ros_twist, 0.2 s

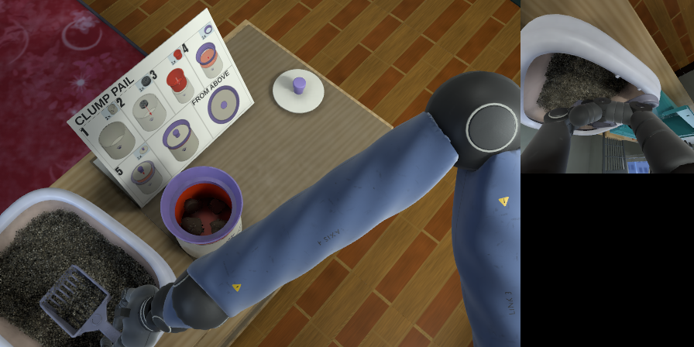R 706 114 180, 35 44 -83, -73 68 5, 0, tips 0 -3 165, 15 -28 118, -15 32 178. Base. Camera 444 -28 1173, 30 -26 -92, -65 -76 0

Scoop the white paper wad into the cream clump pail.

twist: {linear: {x: 0.000, y: 0.000, z: 0.000}, angular: {x: 0.00, y: 0.00, z: 0.00}}
gripper: {position: 0.000}
thumb: {thumb_x: 0.000, thumb_y: 0.000, thumb_z: 0.000}
index: {index_x: 0.000, index_y: 0.000, index_z: 0.000}
middle: {middle_x: 0.000, middle_y: 0.000, middle_z: 0.000}
cmd_vel: {linear: {x: 0.000, y: 0.000}, angular: {z: 0.00}}
